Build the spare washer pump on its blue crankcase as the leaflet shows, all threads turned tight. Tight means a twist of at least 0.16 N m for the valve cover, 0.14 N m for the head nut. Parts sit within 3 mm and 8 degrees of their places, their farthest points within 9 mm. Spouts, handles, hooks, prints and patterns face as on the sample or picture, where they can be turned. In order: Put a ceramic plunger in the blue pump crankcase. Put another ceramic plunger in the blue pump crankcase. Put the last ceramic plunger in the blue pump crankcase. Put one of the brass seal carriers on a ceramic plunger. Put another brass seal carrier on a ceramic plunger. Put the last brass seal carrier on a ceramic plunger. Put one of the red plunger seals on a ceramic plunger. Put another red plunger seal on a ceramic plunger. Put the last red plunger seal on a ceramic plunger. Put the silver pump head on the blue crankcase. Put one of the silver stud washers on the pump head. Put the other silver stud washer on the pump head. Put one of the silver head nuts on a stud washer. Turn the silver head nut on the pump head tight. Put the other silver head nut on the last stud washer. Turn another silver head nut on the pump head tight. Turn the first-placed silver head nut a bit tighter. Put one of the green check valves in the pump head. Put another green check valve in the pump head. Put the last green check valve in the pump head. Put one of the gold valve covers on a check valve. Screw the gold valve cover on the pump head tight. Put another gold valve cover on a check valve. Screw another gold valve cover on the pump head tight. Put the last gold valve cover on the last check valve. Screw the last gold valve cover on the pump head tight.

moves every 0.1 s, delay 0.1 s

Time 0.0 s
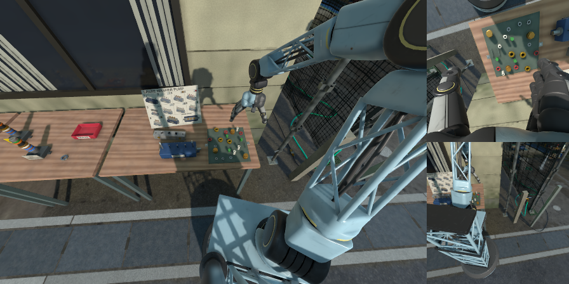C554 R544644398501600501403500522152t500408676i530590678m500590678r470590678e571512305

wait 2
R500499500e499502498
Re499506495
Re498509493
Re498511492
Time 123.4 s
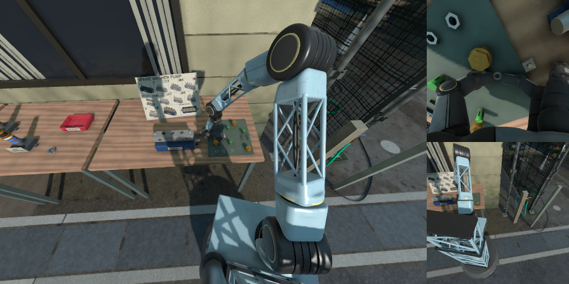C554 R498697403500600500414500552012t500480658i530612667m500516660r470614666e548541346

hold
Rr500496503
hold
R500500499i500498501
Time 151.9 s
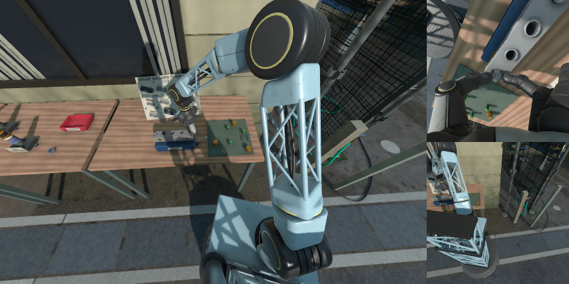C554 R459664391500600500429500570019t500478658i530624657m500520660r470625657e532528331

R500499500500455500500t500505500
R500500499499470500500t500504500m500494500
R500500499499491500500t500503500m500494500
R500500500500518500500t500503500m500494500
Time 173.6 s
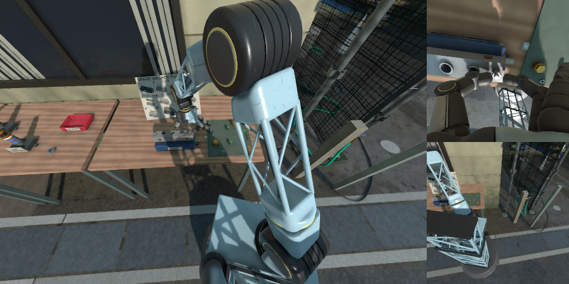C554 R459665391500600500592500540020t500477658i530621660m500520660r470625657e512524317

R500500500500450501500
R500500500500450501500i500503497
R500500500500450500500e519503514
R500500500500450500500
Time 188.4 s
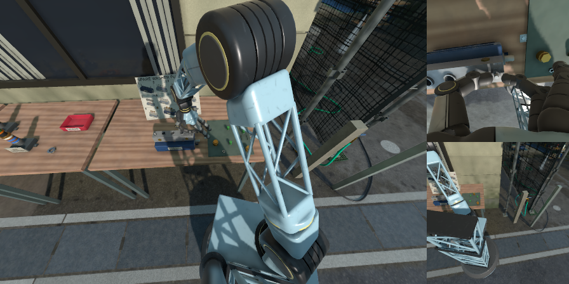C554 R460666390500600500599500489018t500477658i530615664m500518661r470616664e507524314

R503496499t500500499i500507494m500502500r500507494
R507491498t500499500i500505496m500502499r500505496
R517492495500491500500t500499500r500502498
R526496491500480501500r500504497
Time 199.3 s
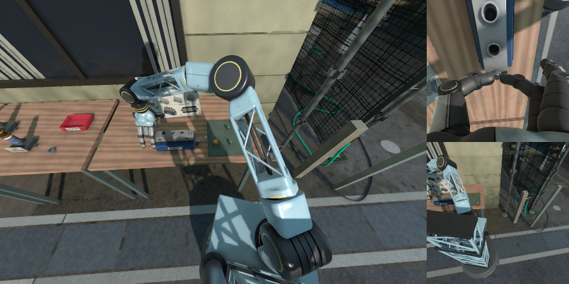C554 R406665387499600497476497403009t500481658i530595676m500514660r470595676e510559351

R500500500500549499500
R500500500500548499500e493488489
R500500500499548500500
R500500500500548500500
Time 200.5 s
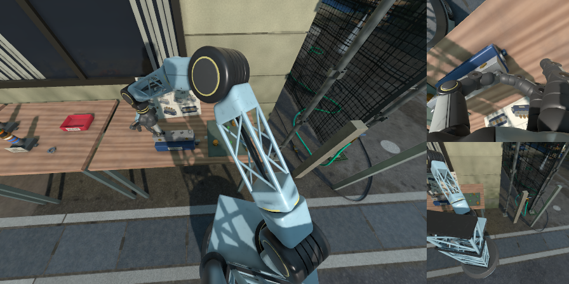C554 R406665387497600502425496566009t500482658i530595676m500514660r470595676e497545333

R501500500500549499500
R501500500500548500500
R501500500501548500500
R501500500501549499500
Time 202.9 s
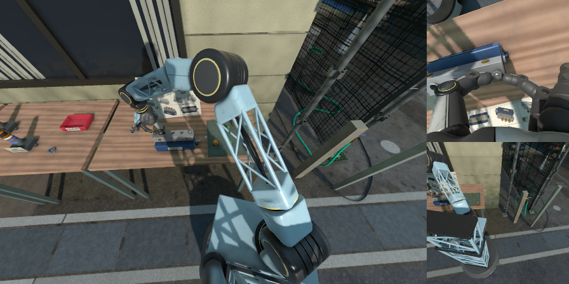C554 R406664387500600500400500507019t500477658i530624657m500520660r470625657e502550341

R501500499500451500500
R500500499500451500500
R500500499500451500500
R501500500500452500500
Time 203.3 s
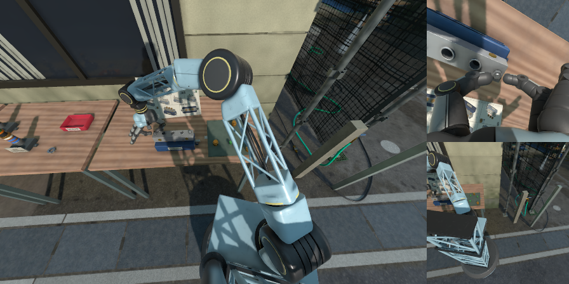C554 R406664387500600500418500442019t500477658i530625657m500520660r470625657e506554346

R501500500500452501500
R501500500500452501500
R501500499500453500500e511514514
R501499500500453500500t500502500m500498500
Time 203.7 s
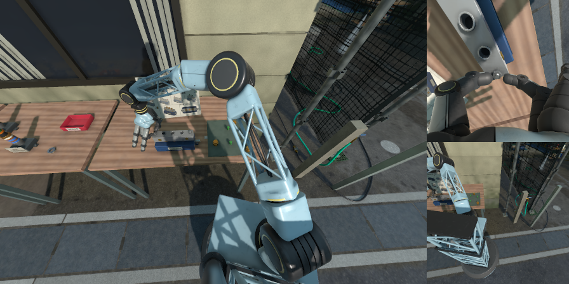C554 R406664387500600500473500404019t500477658i530625657m500520660r470625657e510558351

R501500500500453500500t500505500m500495500
R501500501500454500500m500495500
R500500499500465500500t500505500m500495500
R500500500500480500500t500504500m500495500
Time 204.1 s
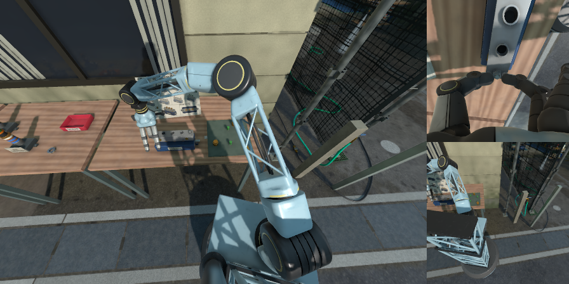C554 R406664387500600500537500407011t500481658i530625657m500516660r470625657e513563355

R501500500500505500500t500504500m500495500
R500500499500528500500t500504500m500495500
R500500499500543500500t500504500m500495500
R500500499500548500500t500499499m500499499e493489490
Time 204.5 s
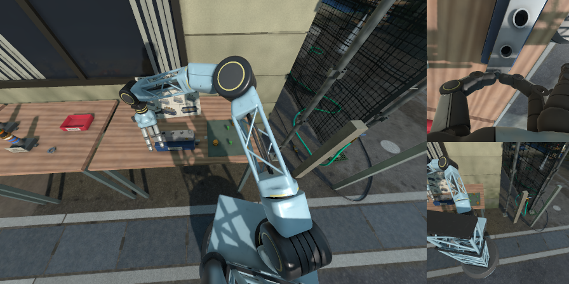C554 R406664387500600500523500403002t500485659i530625657m500510661r470625657e512560353

R500501499500549500500t500501498i500498502m500496497r500498501
R500501500499549500500t500503497i500493506m500494496r500495505
R499500500500549500500t500504498i500493506m500493496r500493506
R499500500500548499500i500492506r500492506
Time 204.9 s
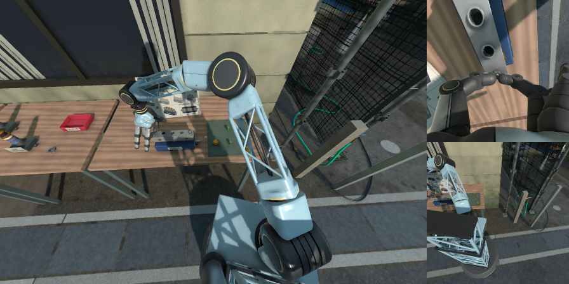C554 R406664387500600500456500410002t500485658i530621660m500510660r470622659e508556349

R500500500500548499500t500505498i500492506m500492496r500492506
R500500500500548500500i500492506r500492506
R500500500500548500500i500492505r500492505e491492489
R500501501500548500500i500492505r500492505
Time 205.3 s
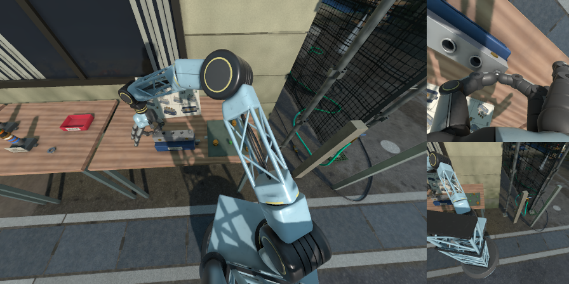C554 R406664387500600500409500458002t500485658i530612667m500510660r470612667e504552343

R500501501500548500500i500492505r500492505
R501501501500549499500i500492505r500492505
R501501500500549499500i500492504r500492504
R501501501500548500500
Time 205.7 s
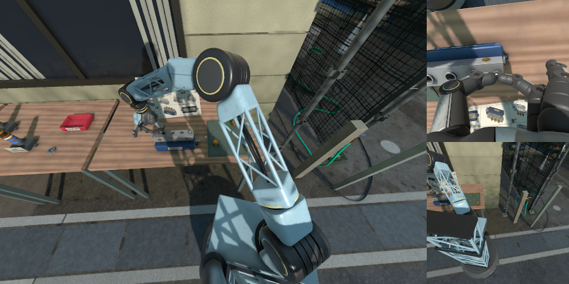C554 R406664387500600500403500525002t500485658i530602673m500510660r470602673e499548338

R501501501500548500500
R501501500500549500500i500496501r500496502
R501501500500551499500e489495488
R501501500500551499500
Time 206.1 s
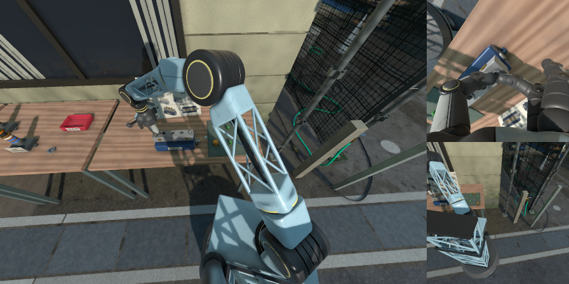C554 R406664388500600500441500581002t500485658i530595676m500510660r470596676e494546332

R501501500500551499500
R501501500500550500500
R501501500500550500500
R501502500500550500500
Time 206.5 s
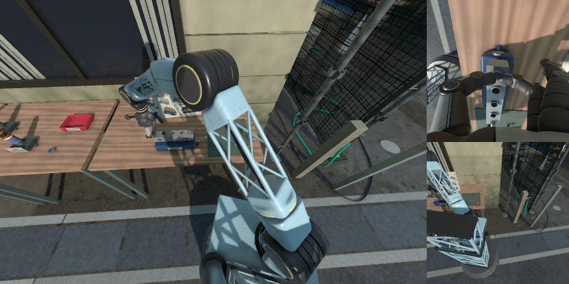C554 R406664388500600500508500600002t500485658i530594676m500510660r470594677e490544327

R501502500501550499500m500493496
R501502500501540499500t500502499m500497498
R501501500500526499500t500500501m500499500
R501501500500512500500t500499500m500501500
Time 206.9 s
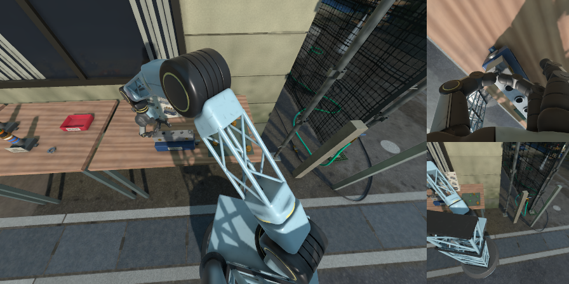C554 R406664388500600500567500575002t500485658i530594676m500510660r470594677e485543322

hold
Rt500498500m500502500
Rt500497500i500504498m500504500r500504498
Rt500493501i500509496m500509501r500509496
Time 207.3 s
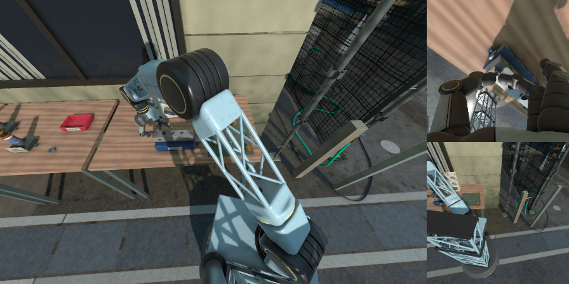C554 R406664388500600500569500572003t500484657i530594676m500511660r470594677e485543321

Rt500490501i500519490m500512501r500517491
R500501500500500500500t500490501i500517490m500511501r500520488
Rt500491501i500515490m500504500r500518487
R500500500500490500500t500499500i500512491m500499499r500510492
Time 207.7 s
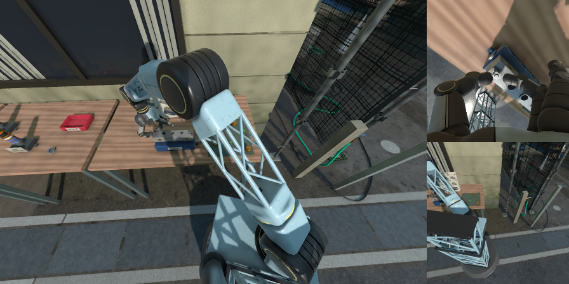C554 R406665388500600500569500572025t500474658i530614665m500523661r470616664e485543321

R500499499500471500500t500503500r500508493
R500499500500456500500i500506495m500498500
R500499500500451500500t500503500i500504497
R499499500500451501500
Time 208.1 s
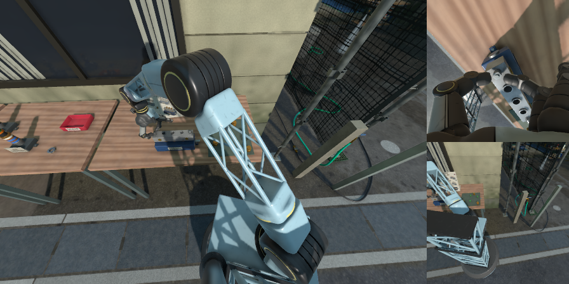C554 R406665388500600500525500597021t500477658i530624658m500521660r470623658e488544325

R499500499499451501500r500501499
R500500500499451500500e514506518
R500500500500451500500
R500500500500451501500
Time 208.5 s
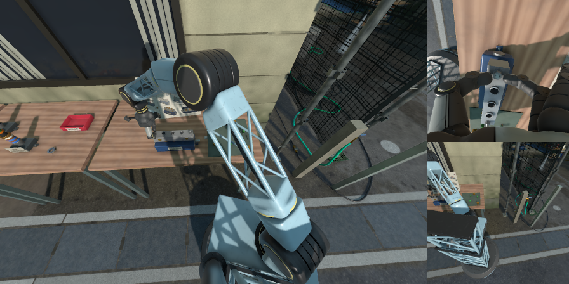C554 R406665388500600500457500590020t500477658i530625657m500520660r470624657e494546331

R500500499500451501500
R500500499500451500500
R500500499500451500500
R499500499500451500500
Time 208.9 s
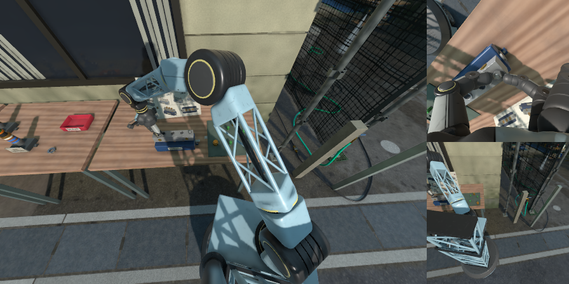C554 R406665387500600501409500542020t500477658i530625657m500520660r470624657e498548337

R500500500499451501500
R500499499499451500500
R501500499500451500500
R500500499500451501500e513511515
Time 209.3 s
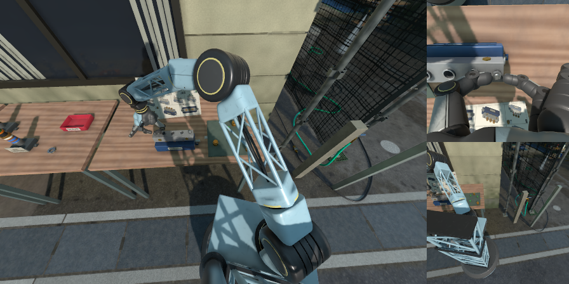C554 R406665387500600500402500482020t500477658i530625657m500520660r470624657e502551342

R501500499500451501500
R501500500500452500500
R500499499500452500500
R500499499500453500500
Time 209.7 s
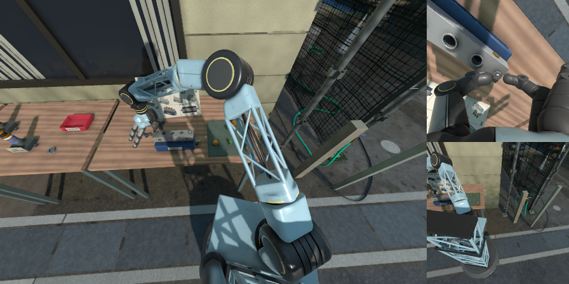C554 R406665387500600500435500424020t500477658i530625657m500520660r470624657e507555348

R502500500500453501500
R501500500500453501500e511513514
R501500500500453500500t500502500m500497500
R501500500500453500500t500505500m500495500
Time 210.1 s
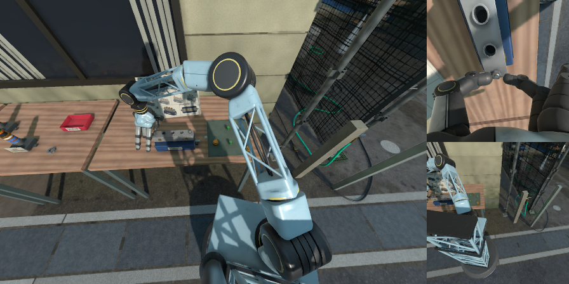C554 R406665387500600500496500400020t500477658i530625657m500520660r470624657e511561353

R501500500500455500500m500495500
R501499500500467501500t500504500m500495500
R500500500500484500500t500499500m500495500
R500500499500510500500m500495500
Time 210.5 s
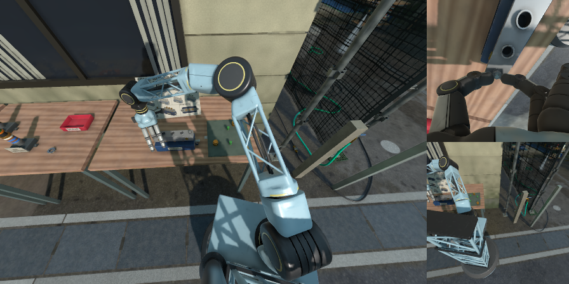C554 R406665387500600500548500412011t500481658i530625657m500515661r470624657e514564356

R499500499500532500500t500501499m500497498r500499501e495494494
R500500500500545500500t500504498i500497503m500496497r500495505
R500500500500548500500t500505497i500493506m500494495r500493506
R499499500500548499500i500492506r500493506
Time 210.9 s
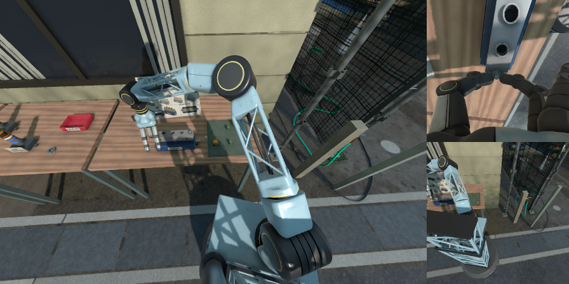C554 R406665387500600500498500400010t500481658i530622659m500513660r470621661e511560352

R499499500500548499500t500506498i500492506m500492496r500492506
R499499500500548500500i500492506r500492506e491489489
R500499500500548500500i500492505r500492506
R500500500500548500500i500492505r500492505
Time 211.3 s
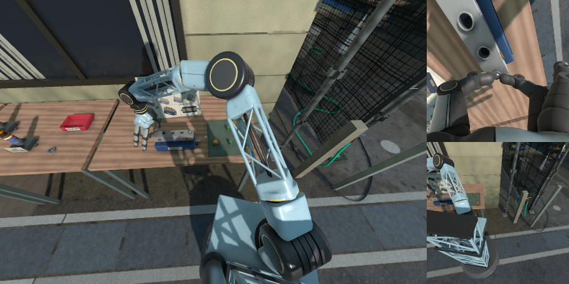C554 R406665387500600500442500418009t500481658i530613666m500514660r470613667e507555348

R500500500500549499500t500505497i500492505r500493505
R500500500500549500500i500492505r500495503
R500500500500549500500i500492505r500496502
R500500500500548500500i500493504r500499500e490492489
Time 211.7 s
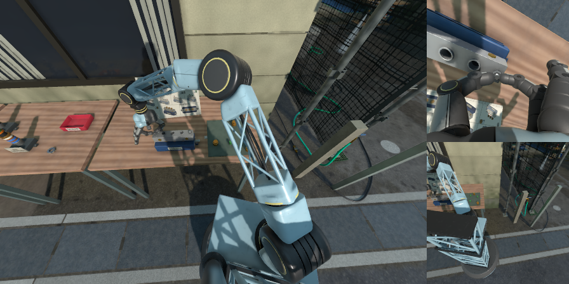C554 R406665387500600500404500474009t500481658i530603672m500514660r470605672e502551342

R500500500500549499500r500498501
R501500500500549499500r500496502
R501500500500549500500
R501500500500548500500
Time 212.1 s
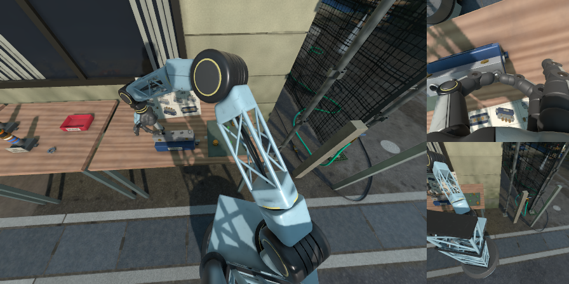C554 R406665387500600500409500541009t500481658i530598675m500513660r470601674e498548337

R501500500500548500500i500499500r500497501
R501500500500549499500
R501500500500549499500i500499500r500497501
R501500499500549499500i500498501r500497501e489496487
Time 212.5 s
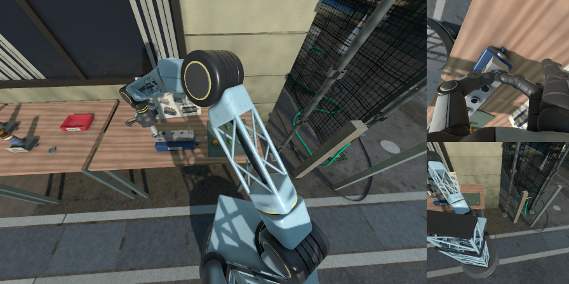C554 R406665388500600500463500593009t500481658i530596676m500513660r470597675e493546331

R501500499501548499500
R501500499501548499500
R501500499500549500500
R501500499500551500500
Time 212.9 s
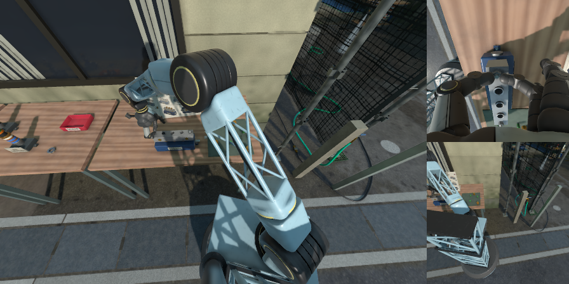C554 R406665388500600500522500598009t500481658i530595676m500514660r470595676e489544325

R501500499500543500500t500503498m500496498
R500500499500528499500t500501500m500500501
R500500500500514500500t500499500m500501500
hold
